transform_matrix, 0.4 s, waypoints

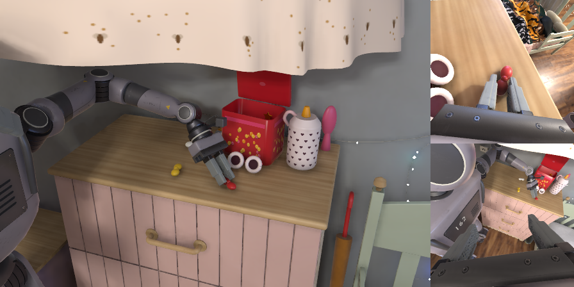R 302 -81 376, -19 79 -59, 85 42 30, 94. L 470 480 19, 63 -32 -70, -45 -89 0, 22. Camera 759 -437 615, -29 84 -45, 95 33 0
right matrix: -0.486 0.854 -0.185 0.302 0.446 0.424 0.788 -0.081 0.752 0.300 -0.587 0.376; gripper: 0.094
left matrix: 0.628 -0.452 0.633 0.470 -0.315 -0.892 -0.325 0.480 0.711 0.005 -0.703 0.019; gripper: 0.022

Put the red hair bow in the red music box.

left matrix: 0.735 -0.047 0.677 0.469 -0.010 -0.998 -0.058 0.517 0.678 0.036 -0.734 0.128; gripper: 0.012
